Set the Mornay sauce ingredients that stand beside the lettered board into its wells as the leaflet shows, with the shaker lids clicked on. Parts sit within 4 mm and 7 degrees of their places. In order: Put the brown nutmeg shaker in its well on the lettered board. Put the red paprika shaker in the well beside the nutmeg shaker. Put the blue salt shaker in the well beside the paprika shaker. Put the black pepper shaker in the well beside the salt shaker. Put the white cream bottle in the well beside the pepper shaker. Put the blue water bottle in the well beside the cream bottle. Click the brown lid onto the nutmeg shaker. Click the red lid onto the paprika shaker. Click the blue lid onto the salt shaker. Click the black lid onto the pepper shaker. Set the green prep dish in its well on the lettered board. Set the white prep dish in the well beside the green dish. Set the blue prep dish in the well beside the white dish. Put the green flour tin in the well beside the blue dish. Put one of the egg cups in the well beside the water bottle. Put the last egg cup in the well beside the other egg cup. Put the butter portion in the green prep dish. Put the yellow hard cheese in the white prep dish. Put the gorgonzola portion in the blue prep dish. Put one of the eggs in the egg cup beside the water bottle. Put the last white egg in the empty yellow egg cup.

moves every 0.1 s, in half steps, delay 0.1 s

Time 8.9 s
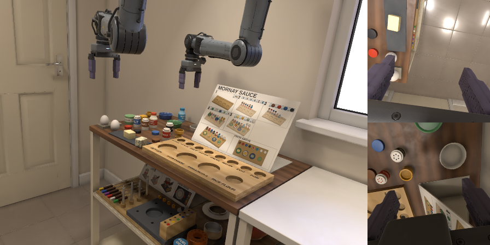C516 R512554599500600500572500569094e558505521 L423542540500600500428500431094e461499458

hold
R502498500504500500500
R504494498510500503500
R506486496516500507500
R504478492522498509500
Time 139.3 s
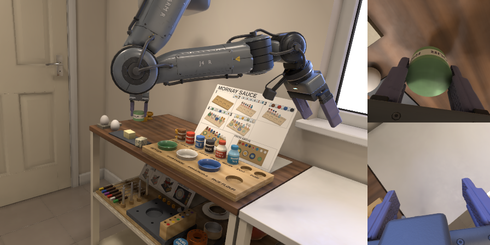C516 R594541429561579509525491404094e475516403 L454595596500600500600500505056e468454619

L560486417
L560486415
L562486415
L562488415
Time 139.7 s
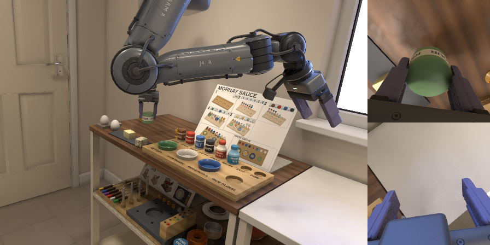C516 R594541429561579509525491404094e475516403 L468591578500600500600500505056e471457619

L562488415
L562488415
L562490415
L562490415e545558484
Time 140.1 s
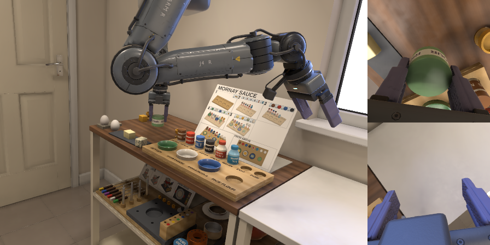C516 R594541429561579509525491404094e475516403 L482589559500600500600500505056e476467617

L562490415
L564490415
L560492415
L560492415
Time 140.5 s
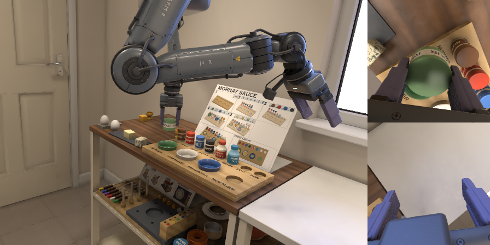C516 R594541429561579509525491404094e475516403 L496587540500600500600500505056e488482611

L562492415
L562494417e566590419
L560496417e567586407
L560496417e569574399
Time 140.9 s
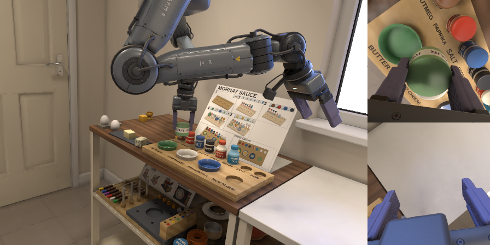C516 R594541429561579509525491404094e475516403 L510585521501600499600499505056e501500594

L559496413e591552397
L561498413e615522400
L562500417e621498406
L562500417e615482410
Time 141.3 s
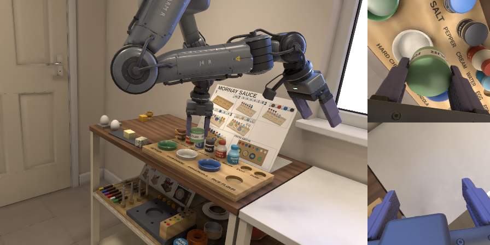C516 R594541429561579509525491404094e475516403 L523584502501600500600499505056e524506573

L560502415e607470409
L560504415e595460409
L562506415e583454406
L562514417e565456407
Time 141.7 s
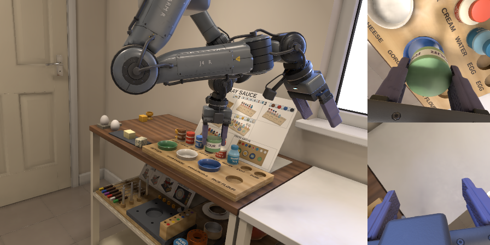C516 R594541429561579509525491404094e475516403 L537585483500600500600500505056e545498551

L560522421e539472412
L547530434e512492429
L535536450e497506446
L520534471e486516469
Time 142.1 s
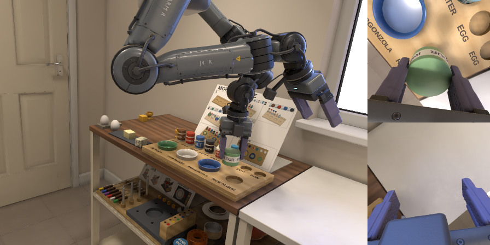C516 R594541429561579509525491404094e475516403 L549591467500600500600500505056e550495534

L509528486
L504524496
L502518500
hold
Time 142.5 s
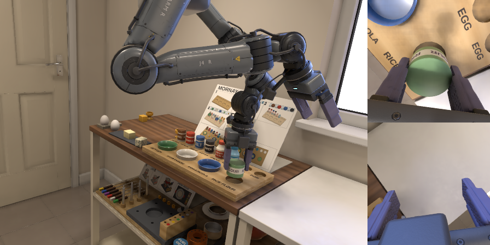C516 R594541429561579509525491404094e475516403 L551597464500600500600500505056e548498532

L498502500
L500500500
hold
L500500500
L500506500
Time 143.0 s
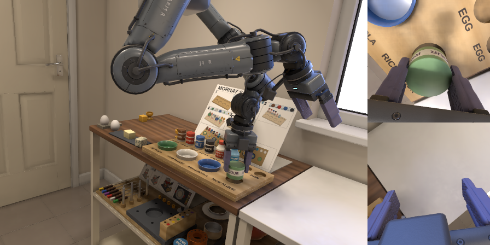C516 R594541429561579509525491404094e475516403 L551598464500600500600500505056e547498532

L500514502
L500520502
L500524500
L500518498
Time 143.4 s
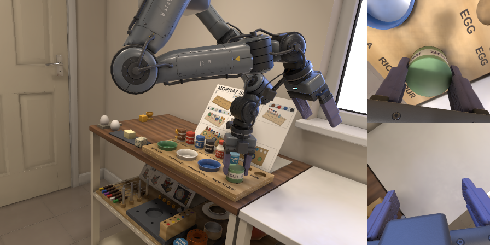C516 R594541429561579509525491404094e475516403 L551602464500600500600500505056e546499531

L500512500
hold
hold
hold
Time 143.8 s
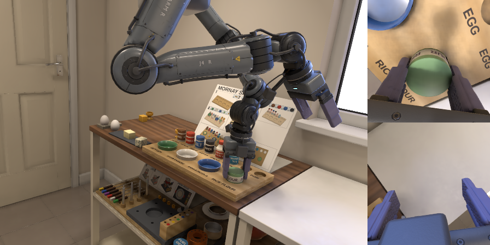C516 R594541429561579509525491404094e475516403 L551604464500600500600500505056e546499530

L500500500500500500511
hold
hold
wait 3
L500492500
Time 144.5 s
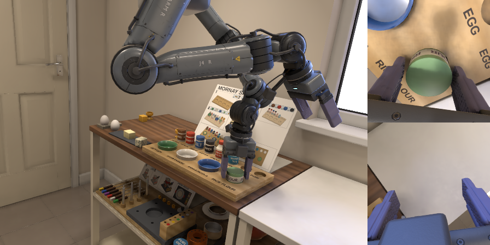C516 R594541429561579509525491404094e475516403 L551604464500600500600500505067e546499530

L500476502
L500464504
L498460508
L489458523500500500496
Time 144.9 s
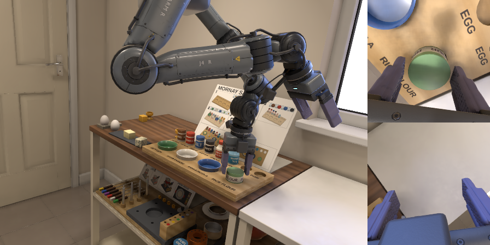C516 R594541429561579509525491404094e475516403 L551598465500600500600500505067e547498533

L478456547
L466458568
L458468586e499488588
L453478594
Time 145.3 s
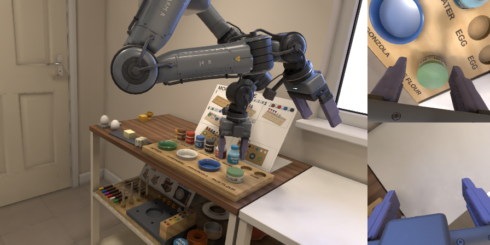C516 R594541429561579509525492404094e475516403 L545588476501600499600500505063e548496550

L453482600
L451488598
L451492598
L451494598
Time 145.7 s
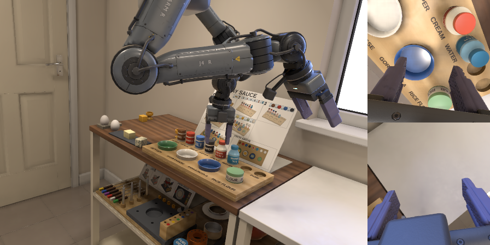C516 R594541429561579509525492404094e475516403 L535585498500600500600500505063e542493572

L451496598e455470596
L451496598
L453498598
L451500598
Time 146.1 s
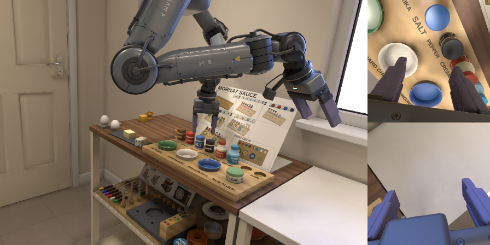C516 R594541429561579509525492404094e475516403 L524583520500600500600500505063e529486593

L451500598
L453500598e410438581
L451500598
L453502598e383440558
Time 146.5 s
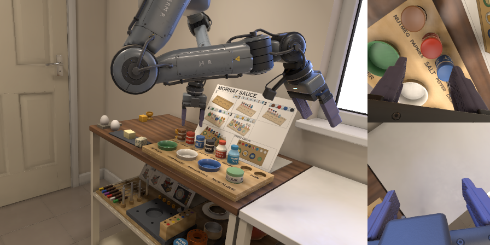C516 R594541429561579509525492404094e475516403 L513583542500600500600500505063e509473612

L451504598e381440546
L451504598e388440532
L453502598e401440521
L451504600
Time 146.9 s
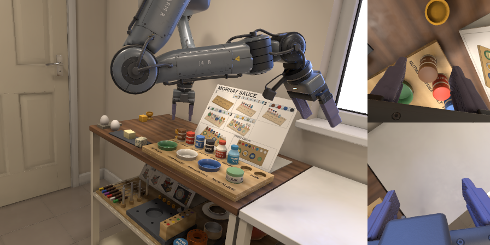C516 R594541429561579509525492404094e475516403 L502584563500600500600500505063e484459620

L453504598
L453504598
L451506598
L451506598
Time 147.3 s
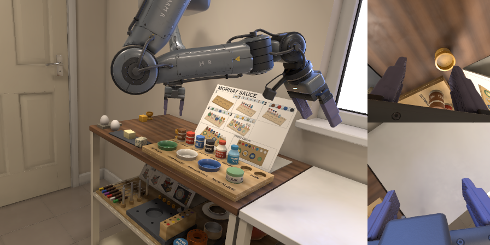C516 R594541429561579509525492404094e475516403 L492585585500600500600500505063e471448620

L453506596
L451508596
L453508598
L453508598
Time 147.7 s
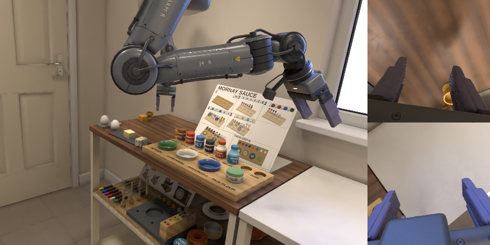C516 R594541429561579509525492404094e475516403 L481587607500600499600500505063e466443620

L453510596
L451510596
L451510596
L451514596
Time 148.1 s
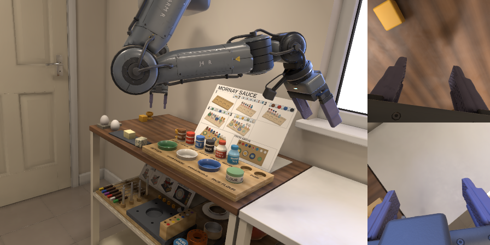C516 R594541429561579509525491404094e475516403 L470589629500600499600500505063e467445620

L453518596
L462518578
L475516549
L489514523
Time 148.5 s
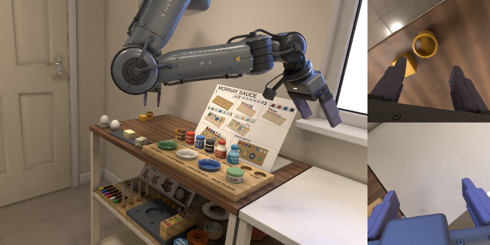C516 R594541429561579509525491404094e475516403 L461592647500600499600500505063e471453620

L496510508
L498506502
L498502502
hold
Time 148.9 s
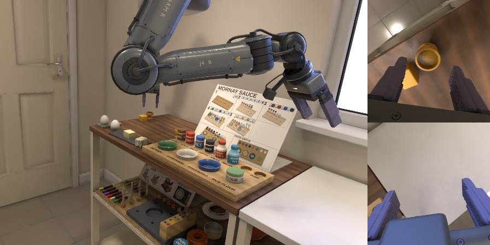C516 R594541429561579509525491404094e475516403 L460594649500600499600500505063e472455619

hold
hold
L500520498
L500542498
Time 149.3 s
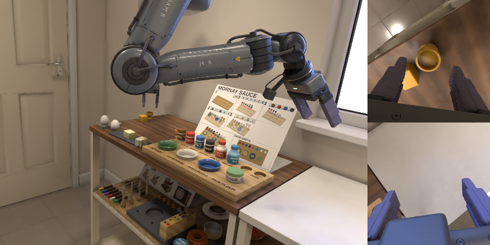C516 R594541429561579509525492404094e475516403 L460596650500600500600500505063e473457619

L500552496e511558487
L498548498500500500470e501554484
L496532500
L502516500
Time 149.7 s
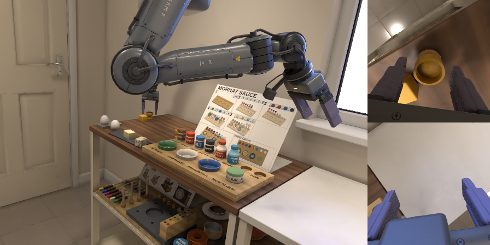C516 R594541429561579509525491404094e475516403 L460606649500600499600500505061e474468616

L502506500
hold
hold
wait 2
L500484500
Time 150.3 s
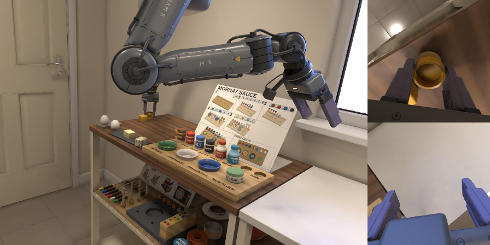C516 R594541429561579509525491404094e475516403 L460606649500600499600500505042e475469616

L500468500
L504454498
L511448487500500500500
L526442463
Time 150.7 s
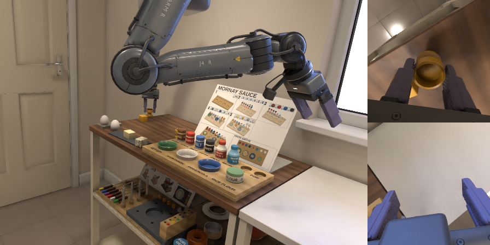C516 R594541429561579509525491404094e475516403 L460599648500600500600500505042e472457619

L539436442
L550440428
L554450421
L558460417
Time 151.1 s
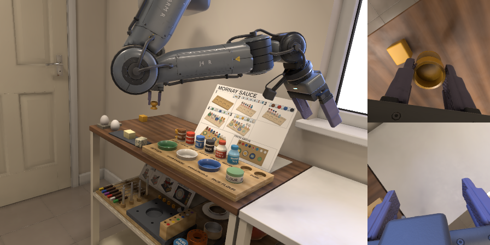C516 R594541429561579509525492404094e475516403 L470586635500600500600500505042e465440619

L558466417
L558470417
L560474415
L563476413
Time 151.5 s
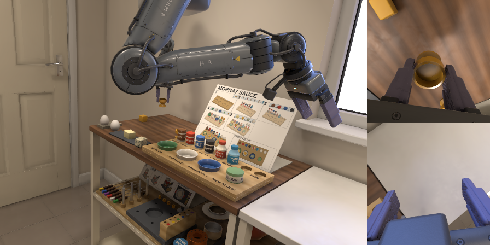C516 R594541429561579509525491404094e475516403 L483578616500600500600500505042e463435619

L562478415
L562482415
L563484413
L563484413
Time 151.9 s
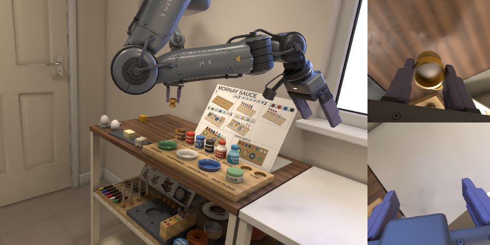C516 R594541429561579509525491404094e475516403 L496573597500600500600500505042e466439620

L563486413
L563490413
L565490411
L565490411e574568498
